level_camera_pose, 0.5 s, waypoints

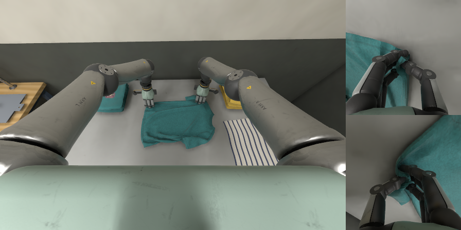R 192 727 532, -1 100 -7, -24 -7 -97, 0, tips 0 -4 141, 23 1 143, 0 14 146, -23 1 143. L -156 727 499, 0 99 -14, -2 14 99, 0, tips 0 2 141, 23 1 142, 0 -14 147, -23 0 142. Base. Head 0 60. Camera 1544, 0 87 49, 100 0 0
R548682383499600493476493403000t500500500i500500500m500500500r500500500 L461682375500599486498514599000t500500500i500500500m500500500r500500500 B500500500 E500500

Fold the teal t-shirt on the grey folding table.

R548677382500600508481508402000t500514493i500496498m500484495r500497498 L461679374499600504498496600000t500487492i500501499m500517494r500501499 E500499
